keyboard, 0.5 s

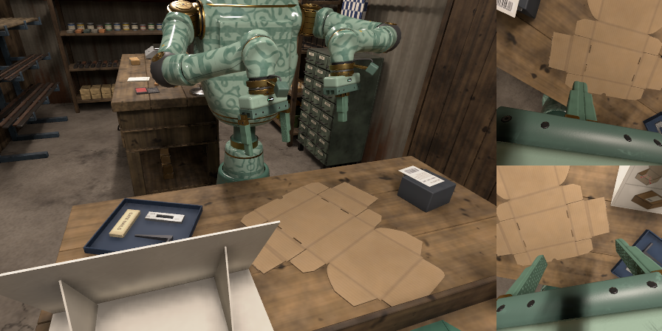R 54 312 679, 14 98 -15, -77 1 -63, 110. L 284 310 868, 13 98 -18, -78 -1 -63, 0. Base. Camera 583, 1 48 88, 100 -2 0

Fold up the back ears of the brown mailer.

R> f43 L> f43
